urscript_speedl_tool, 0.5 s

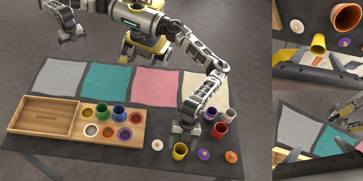R -320 831 844, 0 100 0, 87 0 49, 110. L 192 905 334, -6 93 -37, 99 1 -13, 80. Base. Camera 1003, 0 82 57, 100 0 0

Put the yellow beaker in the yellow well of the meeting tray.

speedl(in_tool([0.000, 0.000, 0.000, 0.00, 0.00, 0.00]), a=5) # right
rq_move(0) # right
speedl(in_tool([0.005, 0.001, 0.077, 0.00, 0.00, 0.00]), a=5) # left
rq_move(69) # left
set_base([0.000, 0.000, 0.000])
